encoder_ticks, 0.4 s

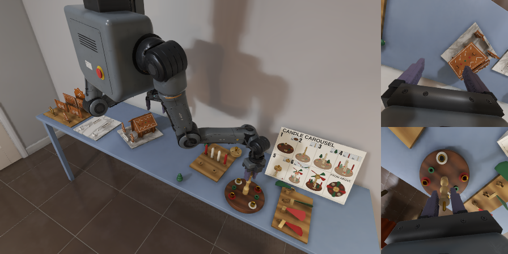R joints 11 -1 32 78 65 -83 17, 367 -477 938, 0 0 -100, 91 -41 0, 31. L joints -20 -4 0 122 -19 -103 46, 310 205 1040, 0 0 -100, -48 88 0, 94. Torso joints 687. Base. Camera -362 -747 1755, 58 56 -59, 71 -70 4
2177,2041,2412,2931,2792,1104,2246,31,1823,1998,2044,3438,1828,873,2576,94,687,0,0,2048

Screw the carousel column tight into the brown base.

2118,2052,2389,2978,2578,1068,2021,31,1823,1998,2045,3438,1828,873,2576,94,687,0,0,2048
